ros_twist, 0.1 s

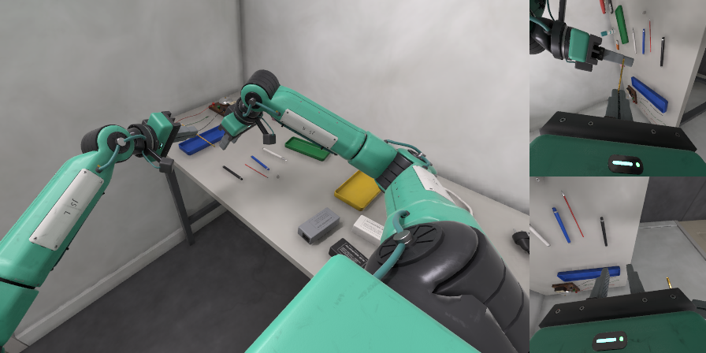R 634 -440 148, 52 10 -85, -15 99 3, 32. L 656 -343 212, 17 -93 -34, 37 38 -85, 1. Camera 115 -63 573, 53 -53 -66, -71 -71 0

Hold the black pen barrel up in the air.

right_twist: {linear: {x: 0.072, y: -0.055, z: -0.230}, angular: {x: -0.09, y: 0.34, z: -0.29}}
right_gripper: {position: 0.032}
left_twist: {linear: {x: -0.008, y: 0.040, z: 0.061}, angular: {x: -0.04, y: -0.39, z: 0.21}}
left_gripper: {position: 0.000}
